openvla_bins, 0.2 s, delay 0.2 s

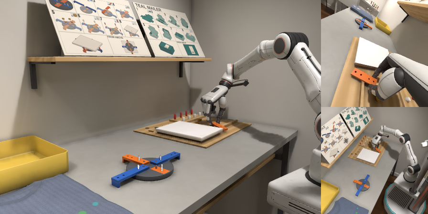R 279 78 1361, 1 99 17, -90 8 -43, 10, tips 21 43 176, 22 87 178, 10 62 93, -14 59 83, -30 58 75. Base. Camera 358, 0 -98 -18

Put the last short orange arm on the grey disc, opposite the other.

119 114 103 128 154 133 0 128 128 128 128 128 128 128 129 128 128 129 128 128 129 127 128 128 128
